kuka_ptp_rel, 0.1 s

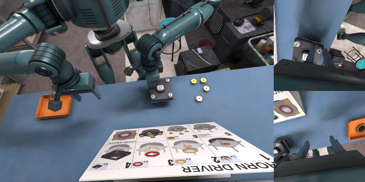R joints 103 47 -92 109 -79 94 -97, 426 -189 164, 0 -1 -100, -36 -93 1, 68. L joints 82 26 -83 102 84 -96 -31, 431 65 77, -1 0 -100, -96 27 1, 27. Torso joints 380. Base. Camera 705 -56 587, -45 8 -89, 41 90 -13

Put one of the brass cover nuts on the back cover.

L: PTP_REL {A1 0.36, A2 -0.03, A3 0.29, A4 0.02, A5 0.41, A6 -0.38, A7 0.05}
